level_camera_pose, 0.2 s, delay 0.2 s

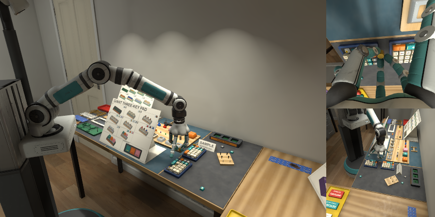R 79 569 939, 2 100 -5, 99 -3 -15, 15, tips 0 -14 147, 109 -36 133, 9 13 147, -10 13 147, -106 -34 135. Base. Camera 644, -1 34 94, 100 2 0
R520642485502600495599497485015t500500500i500500500m500500500r500500500l500500500 B500500500

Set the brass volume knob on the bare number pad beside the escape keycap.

R518647478502600495599497485011t500502499m499498499r501499500l496499497
